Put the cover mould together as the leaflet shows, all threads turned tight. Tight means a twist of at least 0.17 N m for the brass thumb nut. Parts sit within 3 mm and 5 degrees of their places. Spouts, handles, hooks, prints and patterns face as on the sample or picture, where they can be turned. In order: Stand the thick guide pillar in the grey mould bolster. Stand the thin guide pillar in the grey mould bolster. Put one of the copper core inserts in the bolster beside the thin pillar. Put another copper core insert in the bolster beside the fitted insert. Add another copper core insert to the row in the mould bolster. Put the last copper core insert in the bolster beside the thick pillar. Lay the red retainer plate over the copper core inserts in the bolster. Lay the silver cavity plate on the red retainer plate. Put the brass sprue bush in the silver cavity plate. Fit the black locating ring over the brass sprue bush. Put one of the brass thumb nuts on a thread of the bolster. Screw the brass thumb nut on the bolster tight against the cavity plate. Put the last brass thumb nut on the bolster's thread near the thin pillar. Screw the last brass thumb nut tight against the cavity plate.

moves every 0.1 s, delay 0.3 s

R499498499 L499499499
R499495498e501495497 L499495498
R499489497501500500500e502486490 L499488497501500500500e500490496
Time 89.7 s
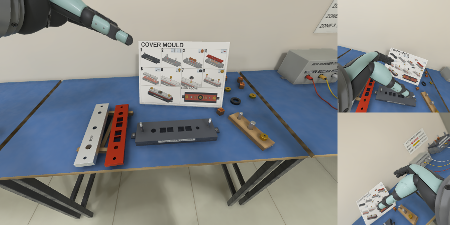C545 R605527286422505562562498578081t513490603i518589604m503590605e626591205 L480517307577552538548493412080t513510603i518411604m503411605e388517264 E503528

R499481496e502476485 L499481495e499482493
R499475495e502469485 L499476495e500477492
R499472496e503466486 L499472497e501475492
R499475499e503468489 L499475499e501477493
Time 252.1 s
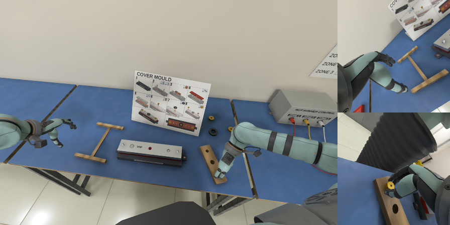C549 R557654301496600496432495427020t512522605i520554606m505555606e620582277 L401621323506600503489504401069t513502604i520419605m505419606e369563231 E484545

R500489499t502520493
R500483499
R500480499
R500482499
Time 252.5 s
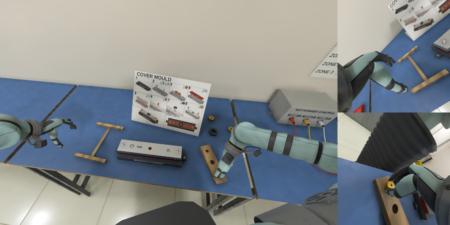C549 R556654301496600496432495427017t513525604i521554606m505555605e621582277 L401621322506600503489504401069t513502604i520419605m505419606e369563231 E484545

R500485500
R500491500
hold
hold
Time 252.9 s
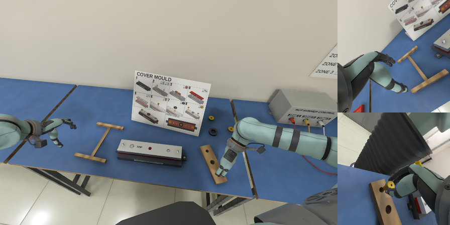C549 R556646301496600497432495427017t513525604i521554606m505555605e622577278 L401621322506600503489504401069t513502604i520419605m505419606e369563231 E484545

R499492499
R495485500500501500500
R486481504500504500500
R475479508500508500500
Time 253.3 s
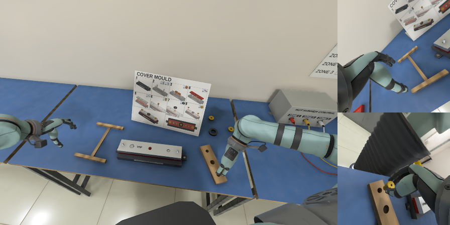C549 R556645301496600496432495427017t513525604i521554606m505555605e623575278 L401621322506600503489504401069t513502604i520419605m505419606e369563231 E484545

R464482511500511500500
R456486514499513500500
R453490515499514500500
R452493515500515500500
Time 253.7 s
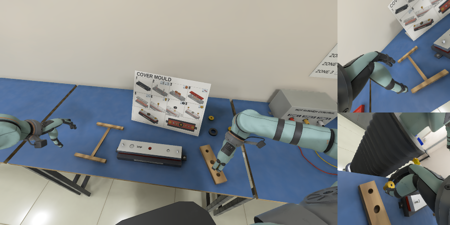C549 R550637303497600497428495431017t513525604i521554606m505555605e622574281 L401621323506600503489504401069t513502604i520419605m505419606e369563231 E484545

R451495514500515500500i498489496
R452497514500515501500e470522520
R453498515501514501500e469521518
R455499514501514500500
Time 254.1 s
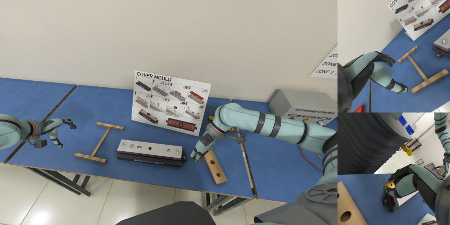C549 R530633310497600496415495448017t513525604i521554606m505555605e612581291 L401621322506600503489504401069t513502604i520419605m505419606e369563231 E484545

R457501513500514500500
R459502513500513500500
R460502512501512500500
R463504511501512501500
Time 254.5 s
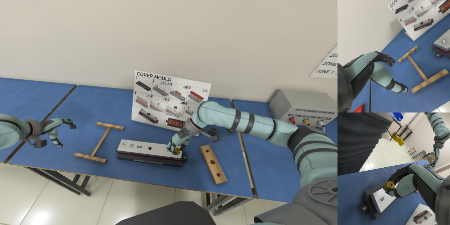C549 R508632316496600497405495468017t513525604i521554605m505555605e598589300 L401621322506600503489504401069t513502604i520419605m505419606e369563231 E484545

R467507510500511501500
R472510509500509500500
R481511506501506500500
R491511503501503500500
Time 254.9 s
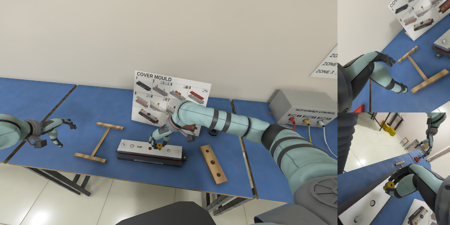C549 R490634322496600497401495486017t513525604i521554605m505555605e584594306 L401621322506600503489504401069t513502604i520419605m505419606e369563231 E484545

R498506501
R500501499
hold
hold
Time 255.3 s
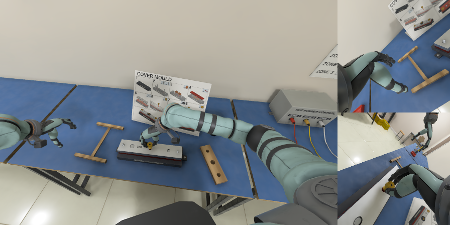C549 R481639325496600497400496495017t513525604i521554605m505555605e576597306 L401621322506600503489504401069t513502604i520419605m505419606e369563230 E484545

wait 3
R502498499
hold
hold
R501499500
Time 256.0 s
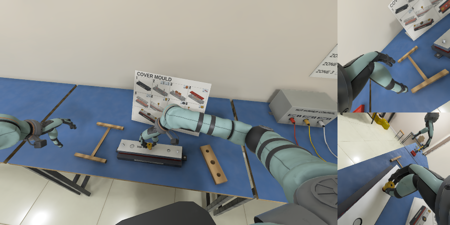C549 R481640325496600497400496496017t513525604i521554605m505555605e575598306 L401621322506600503489504401069t513502604i520419605m505419606e369563231 E484545

hold
R501499499
R501501500502501499500
R501503501
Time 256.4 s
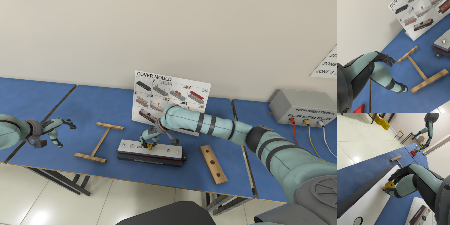C549 R481640325496600497400496496017t513525604i521554605m505555605e575598306 L401621322506600503489504401069t513502604i520419605m505419606e369563231 E484545

R500503500
R500503499
R501503499
R501503499
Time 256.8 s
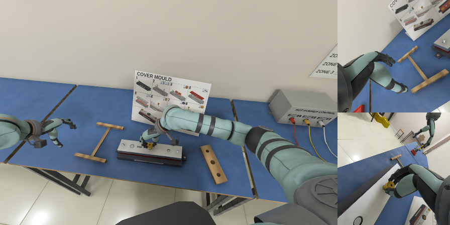C549 R481641325497600499400497496017t513525604i521554605m505555605e575598306 L401621322506600503489504401069t513502604i520419605m505419606e369563231 E484545

hold
hold
hold
R502502499
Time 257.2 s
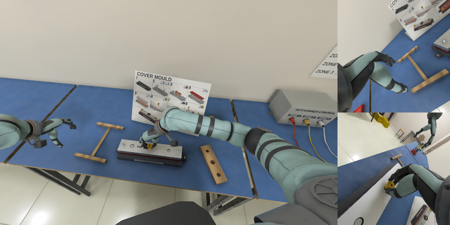C549 R481643325497600499400497496017t513525604i521554605m505555605e575599306 L401621322506600503489504401069t513502604i520419605m505419606e369563231 E484545

R502504499
R501505499
R502506499
R502506499
R502506499
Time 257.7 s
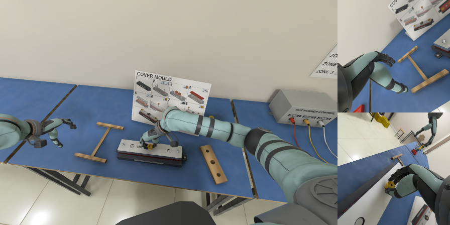C549 R481644325497600499400497496017t513525604i521554605m505555605e575599305 L401621322506600503489504401069t513502604i520419605m505419606e369563231 E484545

hold
hold
hold
R501500500
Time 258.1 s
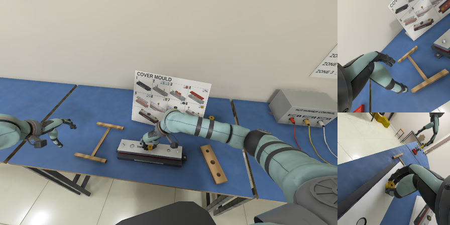C549 R481646325497600499400496496017t512525604i521554605m505555605e575600305 L401621322506600503489504401069t513502604i520419605m505419606e369563231 E484545

R501499500t501515495i498491497m500493498
R501499499t500505498i499497499m500498499
Rt500499500i500501500m500501500
Rt500499500i500501500m500501500
Rt500499500i500502500m500502500
Rt500498500i500502500m500502500
Rt500494500i500506500m500506500
Rt500493500
Rt500493500m500503500
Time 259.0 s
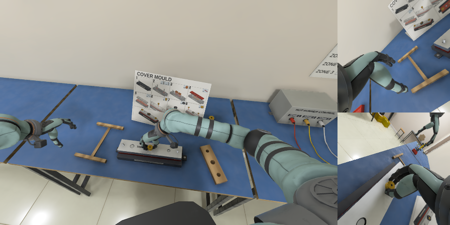C549 R481646325497600499400497496021t512522604i521556605m505557605e574600305 L401621322506600503489504401069t513502604i520419605m505419606e369563231 E484545

hold
R501497499t501497500
R501492499i499500500
R501487500t500501500
